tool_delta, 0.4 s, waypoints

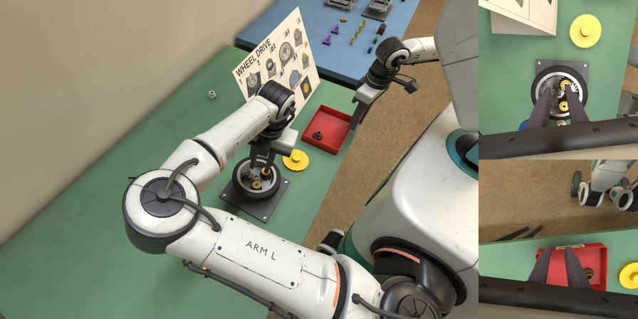R 388 666 611, 0 100 0, -72 0 -69, 28. L 59 615 408, -4 100 9, 94 6 -35, 29. Base. Camera 730, 0 82 57, 100 0 0

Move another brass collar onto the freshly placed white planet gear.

R500500500 L502512499492496571500 B500500500
